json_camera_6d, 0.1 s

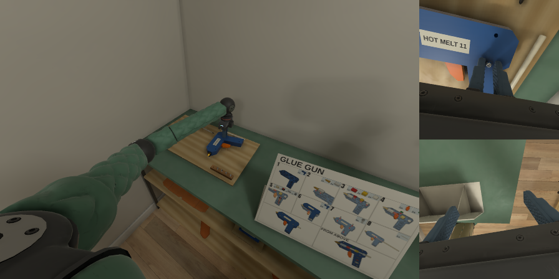R 723 58 407, 0 76 65, 94 22 -26, 110. L 98 -30 996, 0 76 65, 49 -56 66, 15. Base. Head 20 40. Camera 1480, -1 -76 -65
{"right": {"position": [0.723, 0.058, 0.407], "rotation": [0.340, -0.611, 0.715, 0.940, 0.218, -0.261], "gripper": 0.110}, "left": {"position": [0.098, -0.030, 0.996], "rotation": [-0.869, -0.316, 0.380, 0.494, -0.564, 0.662], "gripper": 0.015}, "base": [0.000, 0.000, 0.000], "head": [0.347, 0.699]}

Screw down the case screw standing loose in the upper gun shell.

{"right": {"position": [0.723, 0.058, 0.407], "rotation": [0.340, -0.610, 0.715, 0.940, 0.218, -0.262], "gripper": 0.110}, "left": {"position": [0.098, -0.030, 0.996], "rotation": [-1.000, -0.009, 0.018, 0.019, -0.646, 0.763], "gripper": 0.015}, "base": [0.000, 0.000, 0.000], "head": [0.347, 0.699]}
